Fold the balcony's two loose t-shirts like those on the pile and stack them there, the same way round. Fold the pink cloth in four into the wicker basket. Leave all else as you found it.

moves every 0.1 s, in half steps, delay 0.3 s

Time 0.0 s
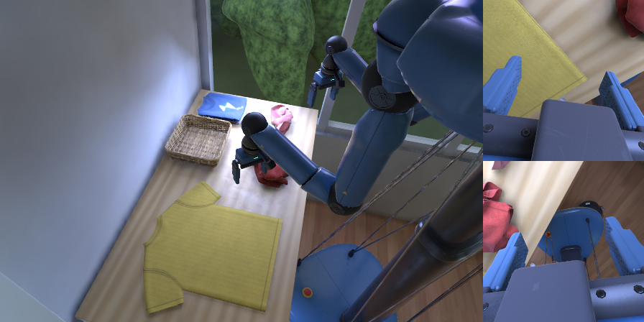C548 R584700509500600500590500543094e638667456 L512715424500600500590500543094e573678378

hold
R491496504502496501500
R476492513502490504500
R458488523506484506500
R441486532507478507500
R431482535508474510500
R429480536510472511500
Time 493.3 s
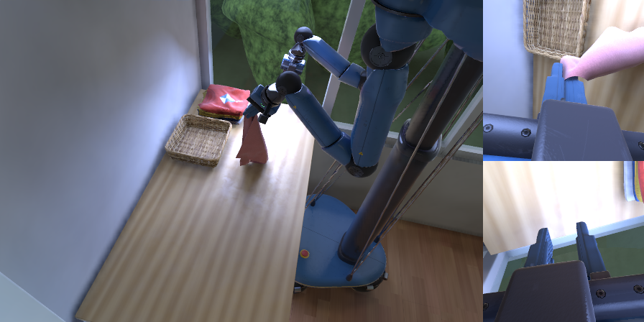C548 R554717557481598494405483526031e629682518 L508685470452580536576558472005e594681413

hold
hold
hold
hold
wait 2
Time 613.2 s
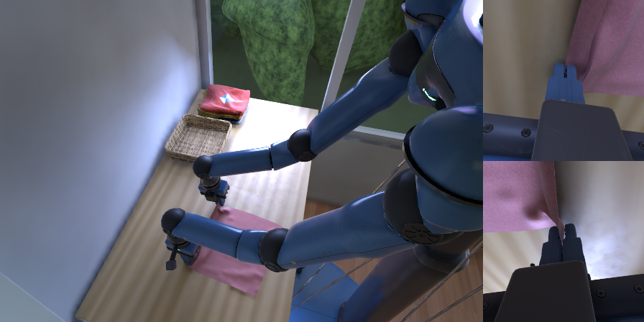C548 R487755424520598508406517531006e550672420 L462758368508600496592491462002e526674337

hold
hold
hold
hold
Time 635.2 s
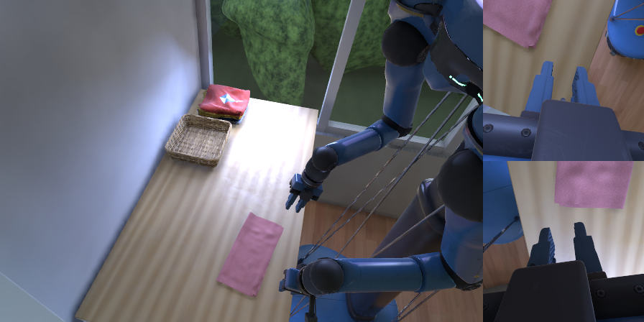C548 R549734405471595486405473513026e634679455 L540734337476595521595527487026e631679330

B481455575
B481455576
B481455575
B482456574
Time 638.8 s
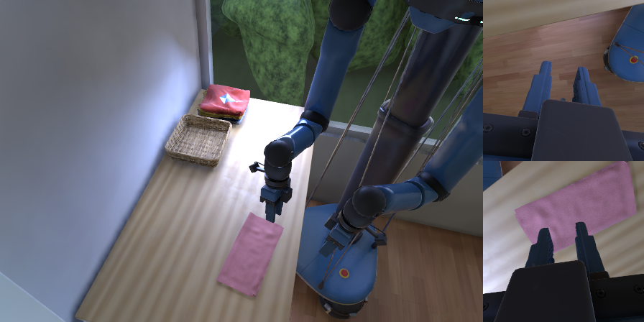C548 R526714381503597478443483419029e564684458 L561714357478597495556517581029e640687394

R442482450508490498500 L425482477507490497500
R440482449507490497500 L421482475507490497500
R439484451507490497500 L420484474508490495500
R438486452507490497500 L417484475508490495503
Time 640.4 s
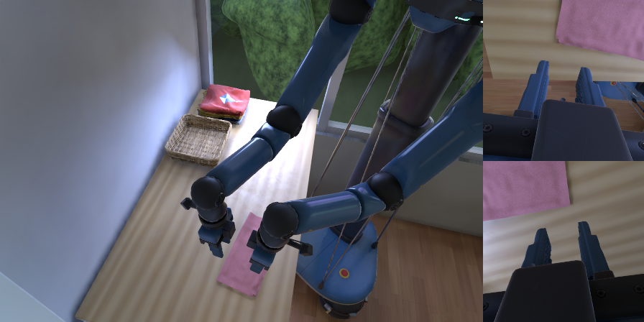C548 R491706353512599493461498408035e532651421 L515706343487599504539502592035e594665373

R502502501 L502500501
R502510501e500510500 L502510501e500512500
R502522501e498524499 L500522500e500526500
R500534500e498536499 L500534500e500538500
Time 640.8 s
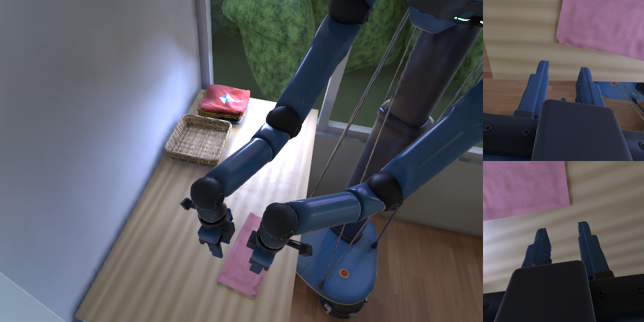C548 R491706353512599493461498408035e532651421 L515706343487599504539501592035e594665373

R498544499e500540500 L498542499e500542500
R500552500e500540500 L500552500e502544501
R500546500e500540500 L500548500e502542501
R502542501e500540500 L502542501e502542501
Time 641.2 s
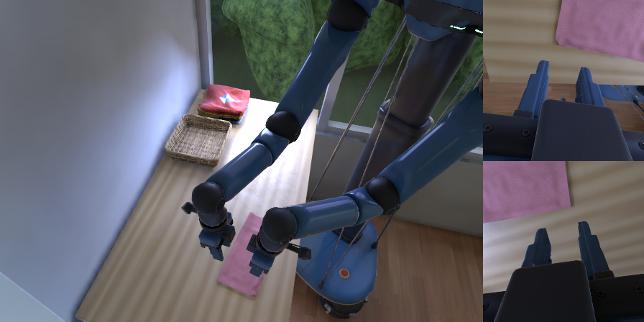C548 R491714353512599493461498408035e532658421 L515713343487599504539502592035e594672373

R502536501e500540500 L502536501e500540500
R502538501e500538500 L500538500e500540500
R500536500e498538499 L500536500e500540500
R500538500e498538499 L500538500e500540500
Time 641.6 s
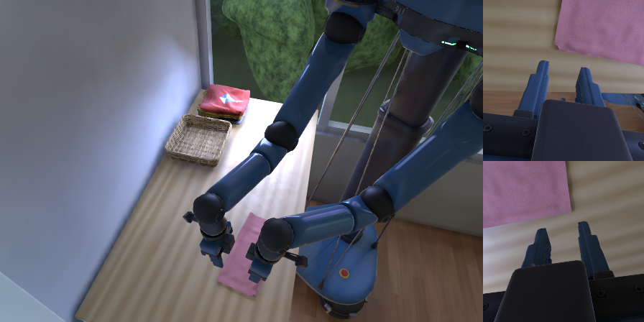C548 R491723353512599493461498408035e532665421 L515723343487599504539502592035e594679373

R500538500e498538499 L500540500e500540500
R500540500e498538499 L499540502e500540500
R500538500e498540499 L499536502e500540500
R500538500e500540500 L500538500e500542500
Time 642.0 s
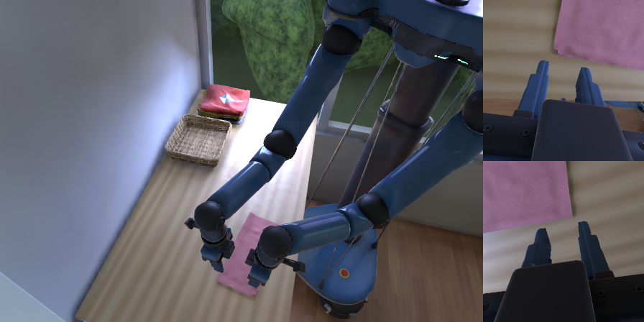C548 R491732353512599493461498408035e533676421 L515732343487599504539502592035e594690373

R502540501e500542500 L500540500e502542501
R502540501e500540500 L502540501e502542501
R500538500e500538500 L502538501e502540501
R500532500e498538499 L500532500e500538500
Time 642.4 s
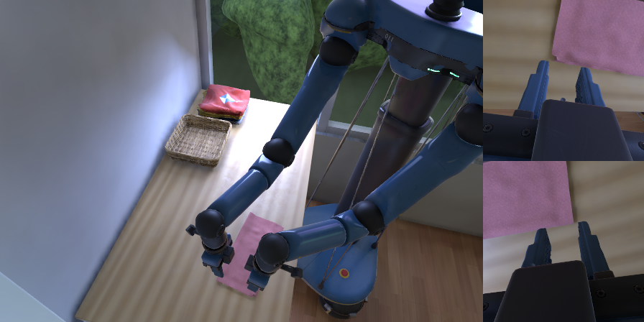C548 R491740353512599493461498408035e532683421 L515740343487599504539502592035e594697373

R499522502e498536499 L500522500e498536499
hold
hold
hold
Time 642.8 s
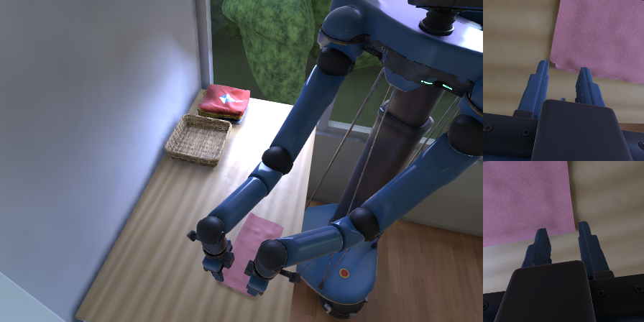C548 R491748353512599493461498408035e533691421 L515748343487599504539502592035e594705373

R502502501 L502502501
hold
hold
R500504500503500499500 L498504499501500498500
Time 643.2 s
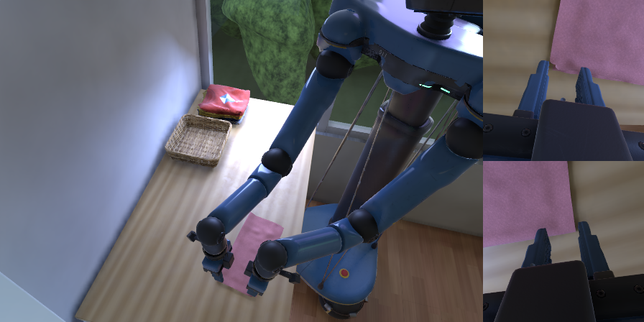C548 R491748353512599493461498408035e532694421 L515748343487599504539502592035e594708373

R499508502506500499500 L496508500503500495500
R497514501510500499500 L491516499506500490500
R496522500512500500500 L491522499510500487500
R497524501510500499500 L493524500508502491500
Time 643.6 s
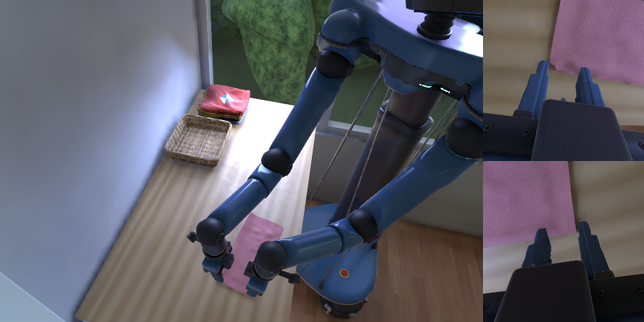C548 R491750353512599495461500408035e532692420 L515749343489599505539500592035e593706373

R498524503 L500524500504502493500
R501520503502500501500 L502520501
R502514501 L500514500
R500508500 L500508500
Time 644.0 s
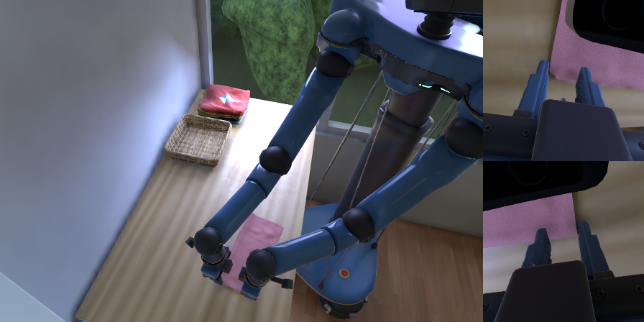C548 R490755354513599502461507408035e530686416 L513755343497599511540491591035e588701370

L502504501
hold
L500500500
hold
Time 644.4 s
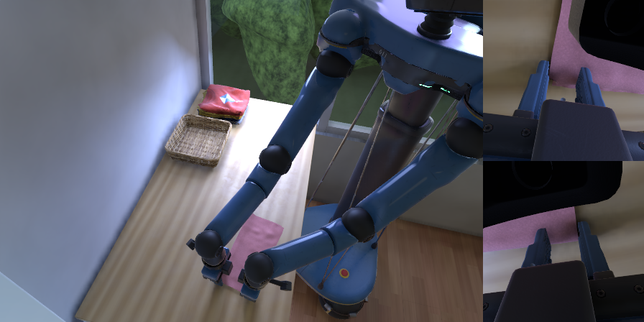C548 R490757354513599502461507408035e530685416 L513757343497599511540491591035e588701370

R502500501 L500500500
R502502501 L500502500
R500504500 L500502500
L502502501
R500500500
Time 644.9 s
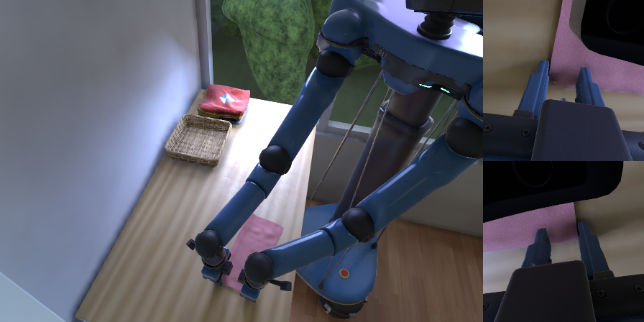C548 R490757354513599502461507408035e530685416 L513757343497599511540491591035e588701370

R502502501500500500495 L500502500500500500495
R503502502 L501502503
R502504504500500500489 L500504504500500500490
R502504504 L501504506
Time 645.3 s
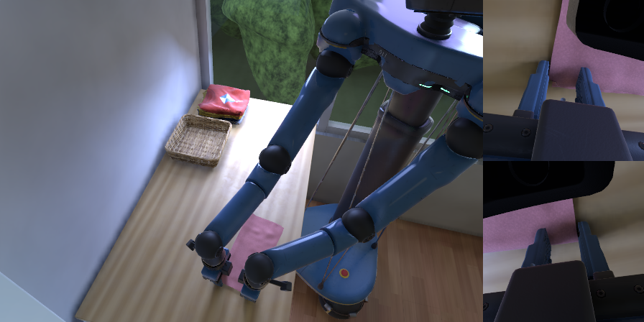C548 R490758354513599502461507408035e530685416 L513758343497599511540491591035e588701370

R503504507501500498492 L503504507500500500490
R505504508 L505504508
R505504508503502499494 L504504509503500499495
R505504508
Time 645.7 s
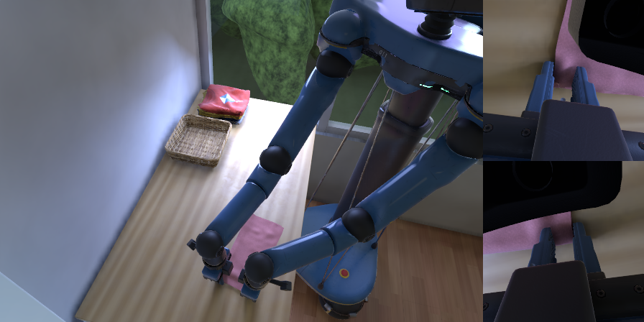C548 R490758354512599502461506408018e530686416 L514758343497599510540492591018e588701370

R504504509501500498496 L503504507501500498496
R502506508 L503504507
R501506506 L501504506
R501506506 L501504506
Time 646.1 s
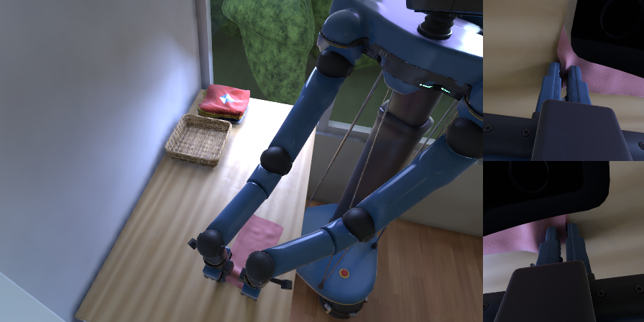C548 R491758355513599502460507408006e531688417 L514758344497599510540492591008e589702371

R503506507 L501504506
L501504506
hold
R501504503 L501506503
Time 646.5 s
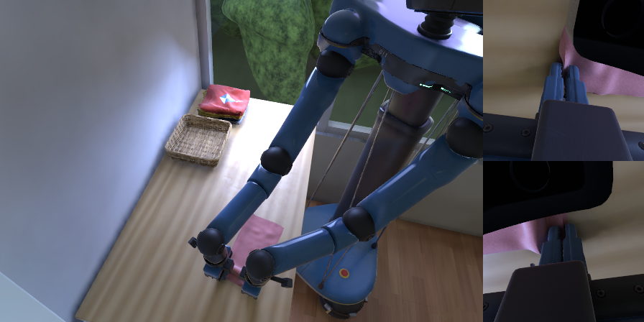C548 R491758356513599502460507408006e531689418 L514758345497599510540492591007e589703371

hold
R500506500
R500506500500500500500
hold
hold
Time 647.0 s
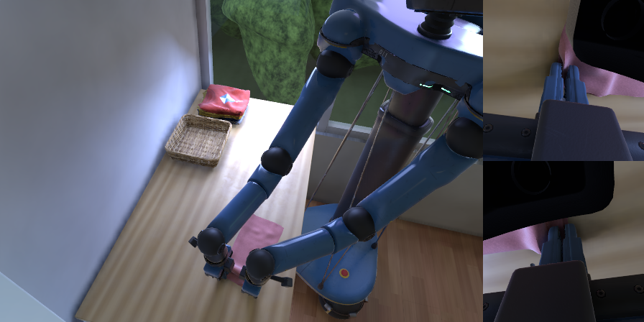C548 R491758356513599502460507408006e531690418 L514758346497599510540492591007e589703372

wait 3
R499504502 L502504501500500500500
R501496503494500501500 L502496504495500504500
R503484507491500504500 L503484507491500506500
R506468513484500507495 L504468512485500509495
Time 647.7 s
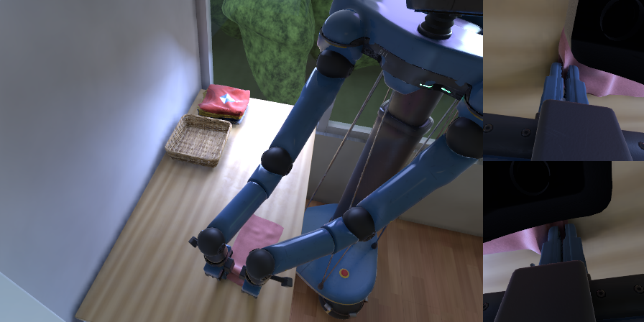C548 R491758356513599502460507408006e531690418 L514758346497599510540492591007e589703372

R507456519479500508500 L508456517480500514500
R510456522476500509500 L511456523479500515500
R511458521476500509500 L510460522479500515500
R506476513 L506476513486500508500
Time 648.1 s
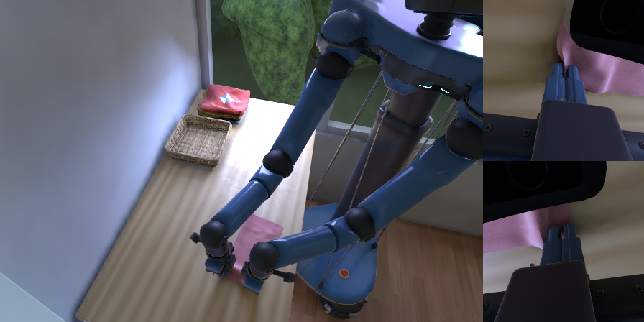C548 R492753358509599493460497408005e536702427 L515753347491600502540502592005e595710377

hold
L498502499
R500500500
hold
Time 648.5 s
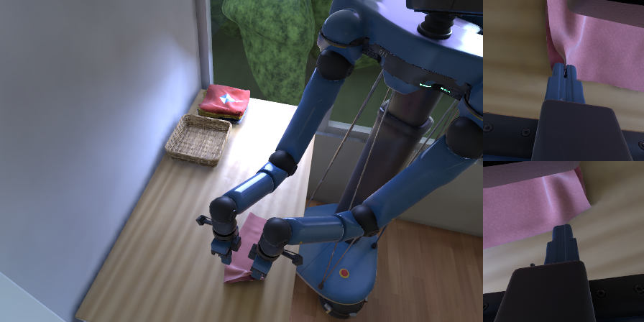C548 R494746362504598480461483410000e540709433 L517746351482598489539517591002e599714381

hold
hold
hold
R499500494503500499510 L497502493501500498500
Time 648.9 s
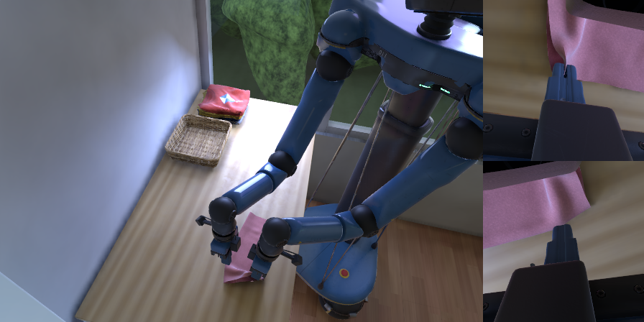C548 R494747362505598481461484409000e540709433 L517747351483598490539516591002e599714381

R496500491504500498520 L495506490502500497500
R494502487507500497500 L492510486504500498500
R492502483509500496528 L490514482505500496500
R492502483509500496500 L491518480506500494500
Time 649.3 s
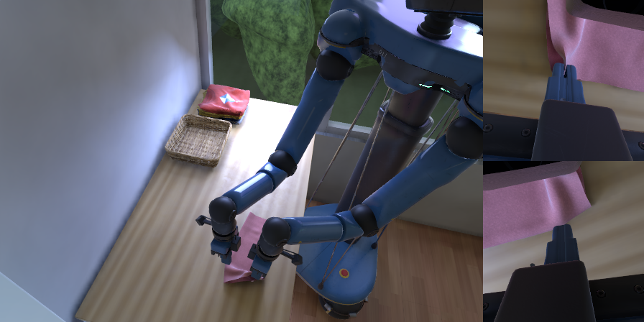C548 R494747362505598481461485409000e540708433 L517747351484598490539516591002e598713381

R491504485509500496509 L493518484506500494500
R492506486510500495500 L496520488506500494500
R496506488510500495504 L495522490506500494500
R498504492509500496500 L497520493507500497500
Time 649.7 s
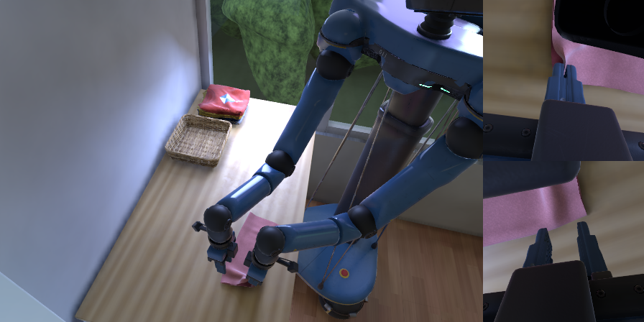C548 R492747358508599488460492408039e535701426 L514750346488599494540510591002e594709377

R499504494507500497500 L499514497506498499500
R499502497503500499500 L501506498
L500502500501500498500
R500498500
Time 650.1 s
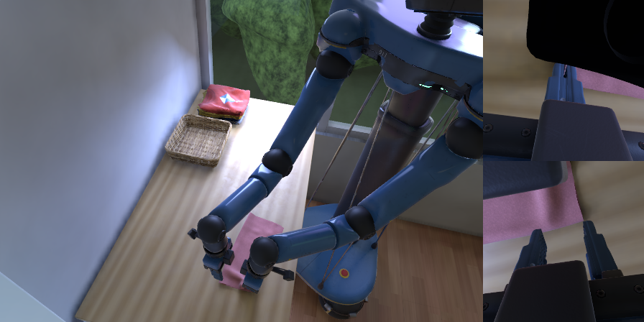C548 R491749356512599495460500408046e533695422 L514755345491600498540505592002e592707375

hold
hold
hold
R503504495502498501500 L503498499501500506500
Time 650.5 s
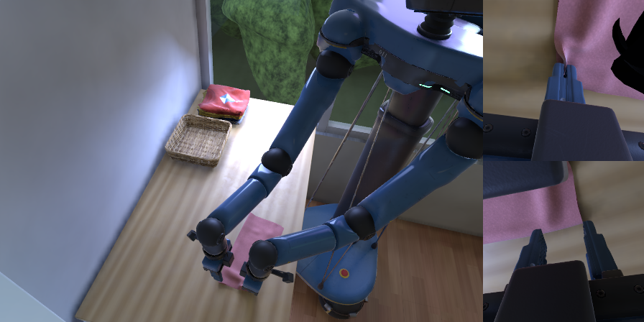C548 R490749355512599497460502408046e532693421 L514756344492600500539503592002e592706375

R505508491501496503500 L503496499504500509500
R508514491502494504500 L503498499505502515500
R509520494504494505500 L501498498507502519500
R503522495502494504500 L502498501506500513500
R501524498 L499498502
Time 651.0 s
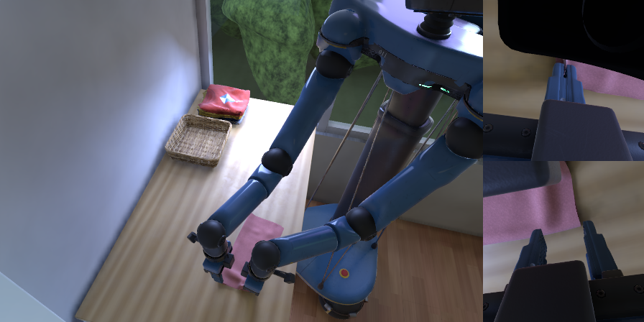C548 R491750354511599497462502407046e533692419 L514755344487599501539504592002e595709375

R500520500
R500514500
R500506500
hold
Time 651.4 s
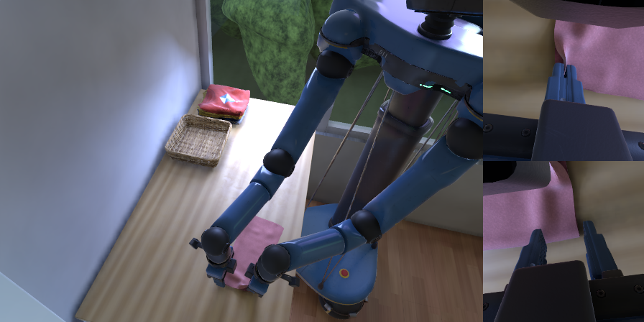C548 R492756353509600500465503406046e533691418 L514755344480598504539504592002e597711375

hold
hold
hold
R500502500
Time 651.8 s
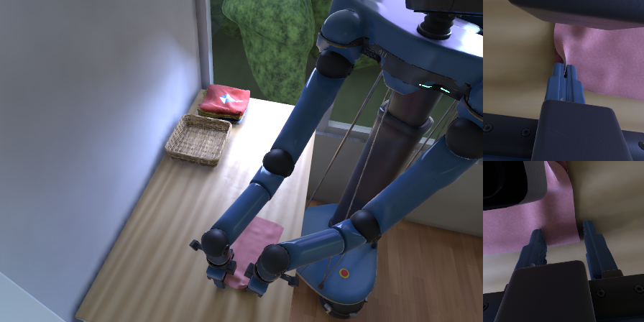C548 R492757353509600499465503406046e533691418 L514755344480598504540504592002e597711375

R500504500
hold
R500500500
R500500500
R502502501
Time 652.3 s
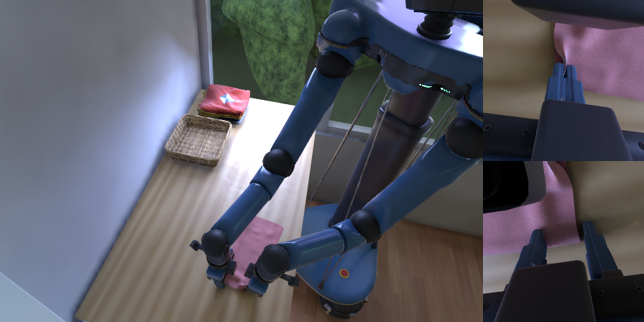C548 R492758353509600500465503406046e533691418 L514755344480598504540504592002e597711375

R502502501
R502502501500500500493
hold
R501500503500500500487
hold
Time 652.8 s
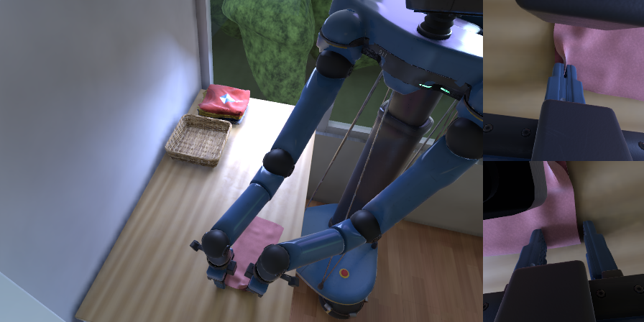C548 R492758353509600499465503406046e533691418 L514755344480598504540504592002e597711375

R502500504500500500493
R502502504
R502504504500500500495
R501504506
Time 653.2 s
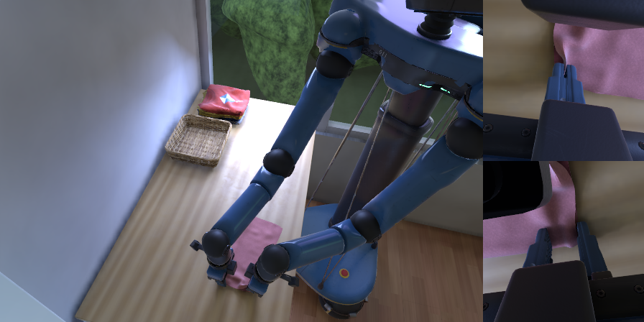C548 R492758353509600499465502406033e533692418 L514755344480598504540504592002e597711375

R501504506500500500494
hold
R502504504501500498495
hold
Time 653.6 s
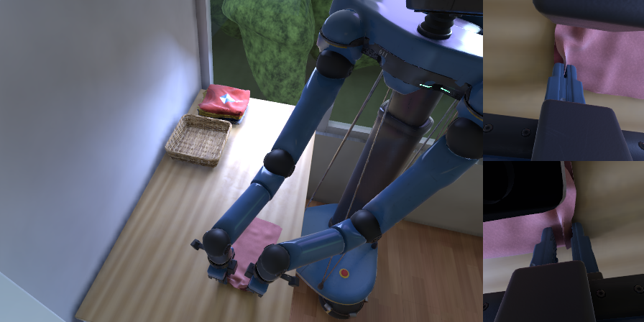C548 R492758354509600499465502406016e534694419 L514755344480598504540504592002e597711375

R502504504500500500497
R501504506
R501502506500500500495
R501504506
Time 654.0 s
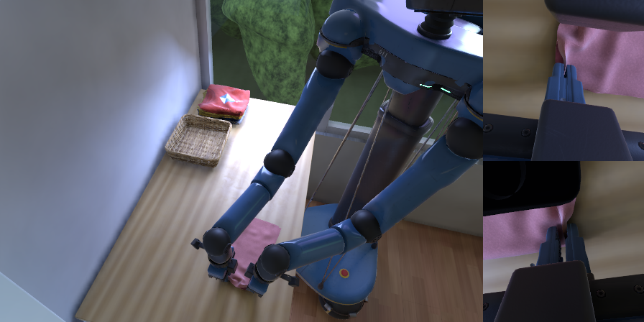C548 R493758355509600500465503406010e534694419 L514755344480598504540504592002e597711375

R502504504
hold
hold
hold
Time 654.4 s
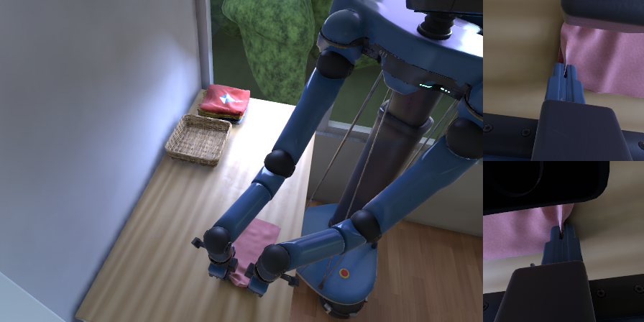C548 R493758355508600499465502406003e535695420 L514755344480598504540504592002e597711375

hold
hold
hold
hold
R501502503
hold
R502504501
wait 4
R501502503 L500498500
R502494504496500500500 L501490503497500501500
R503484507490502501500 L503478507493500503500
R503470514485502502500 L506466513489500503500
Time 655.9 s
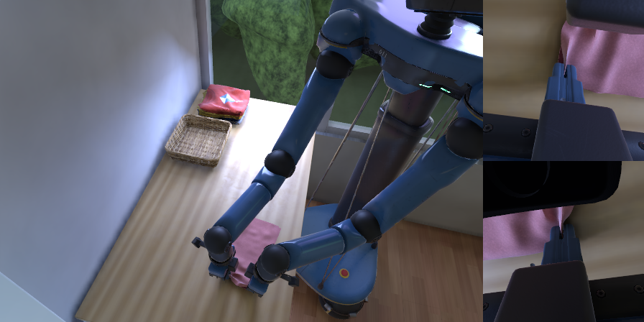C548 R493758356508600499465502406003e535696421 L514755344480598504540504592002e597711375

R507460519481502505500 L509458520486498503500
R508460521479504504500 L510458525485498502500
R510462522479504504500 L510460525485498502500
R510466525481502505500 L510464525485498505500
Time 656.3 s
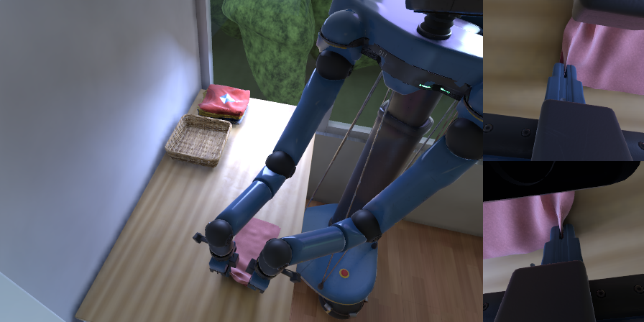C548 R494754358507599490464493407003e538705428 L515749346478598498539510591002e599713378

R511468528483500504500 L511468528485500505500
R512468531486500503500 L512468533486500503500
R513470532488500504500 L515470537488500504500
R514478534487500506500 L516478538488500504500
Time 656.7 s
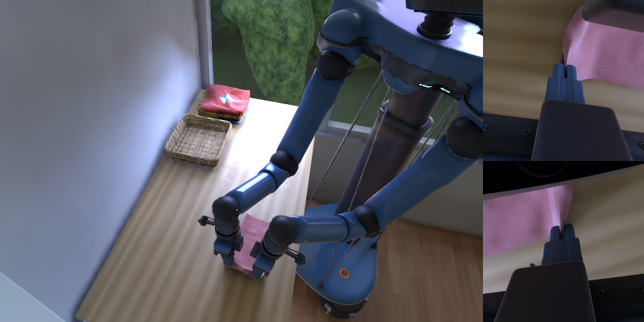C548 R496746362503597477463480409003e542711436 L517742351475596488537521590002e601715382

R515486537488500504500 L517486541488500504500
R516492538492500502500 L519492542491500504500
R515496540494500501500 L518498544493500503500
R515498540494500501500 L518500544494500501500
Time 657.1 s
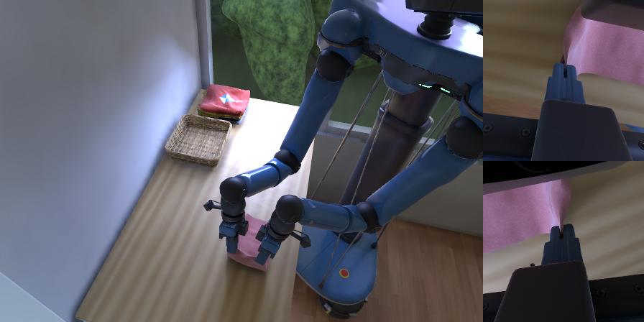C548 R498740369499594467464469412003e547718444 L520736359472594479536531588002e605718388

R515498540494500501500 L518500544494500501500
R515500540496500502500 L518504544
R515504540 L518506544497500501500
R516510538497500501500 L519514542
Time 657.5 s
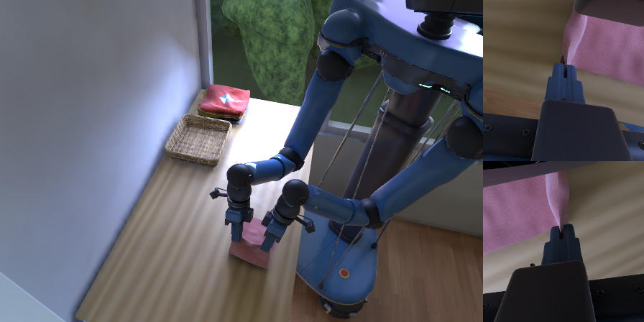C548 R502739378498592461464463414003e552722452 L524735369470591473536537586002e610722393

R516516535 L518518539499500502500
R511516528499500502500 L513518532499500502500
R506512520 L509514524
R503508511 L504508512
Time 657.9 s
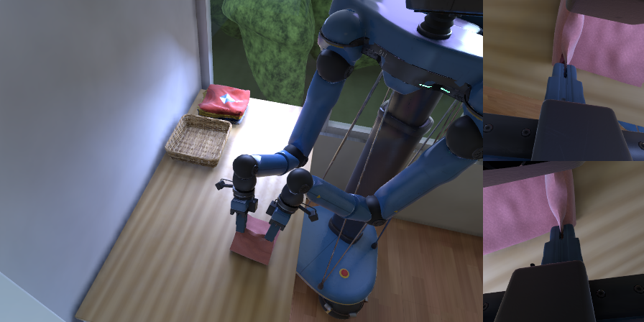C548 R505740387497591459465460415003e557726459 L528736378469590471535539585002e615724397

R501502503
hold
hold
hold
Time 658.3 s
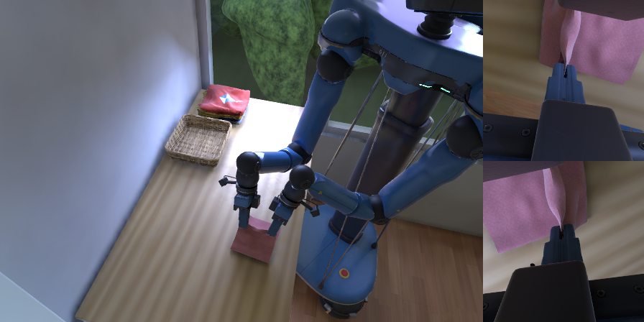C548 R507743392496591458465460415003e561727464 L530739384468590470535540585002e619725399

R502502504497500501500 L501504506497500501500
R502504508 L503510511494500501500
R502508513494498501500 L506518518494500501500
R504510517493498503500 L506522520494500501500
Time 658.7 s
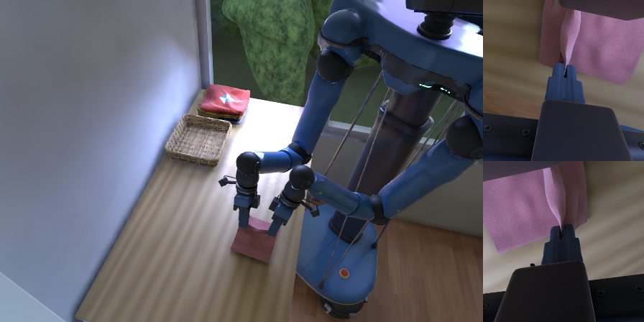C548 R507742392496591459465460415003e561727464 L530740383468590470535540585002e619725399

R506512518493500503500 L505522522493498503500
R506516518493500503500 L507522523493498503500
R505518519493500503500 L508524521493500503500
R506520520493500503500 L508524521493500503500
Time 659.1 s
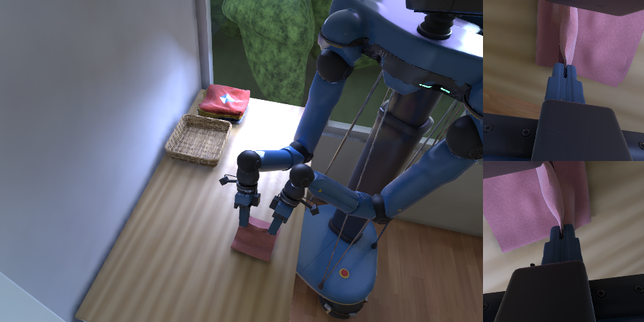C548 R507744394495589455466456417003e564728467 L531743387468589467534544583002e622726400

R509524520493500503500 L508526521493500503500
R507524519493500503500 L509524520494500501500
R507520516 L507520516
R506516513497500501500 L505514510497500501500
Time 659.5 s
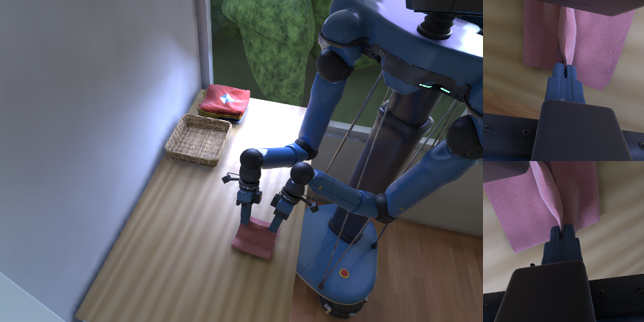C548 R509749399493587450467451419003e571730474 L533749392466586461532549581002e627727402

hold
L502502501
L500500500
R500500500
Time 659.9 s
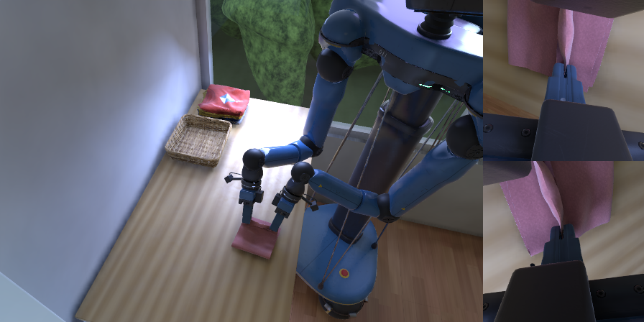C548 R510753402492585448468449420003e575730477 L534753395465584459532552579002e629728402

hold
R501502503 L501502503
R503506507502500501500 L503504507502500501500
R503506507503500499500 L502506508503500499500
R503504507503500499500 L502504508503500499500
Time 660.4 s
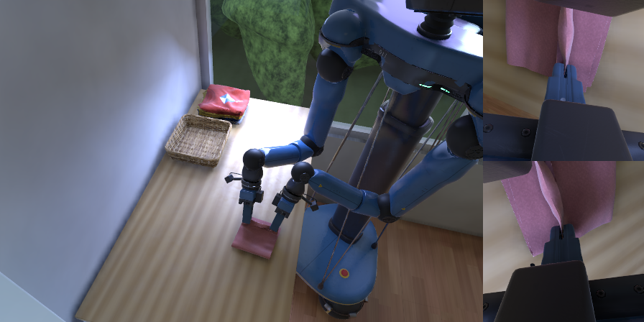C548 R510753402492585448468448421003e575730478 L534753396465584459532552579002e629728403

hold
hold
L500500500
hold
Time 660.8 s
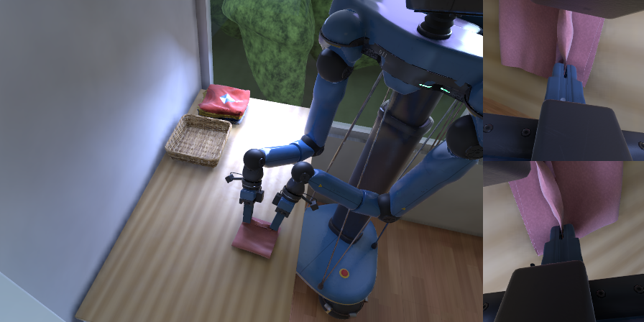C548 R511754404493586449468450420003e576730478 L534754397465585461532550580002e629728403

R500500500500500500510 L500500500500500500510
R500500500500500500505 L500498500500500500505
R502498501500500500511 L502496501500500500511
R502494501501500498500 L502496501503502499500
R501494503501500498513 L501496503503502499509
R501496503 L501496503
R502496501503500499500 L501496503
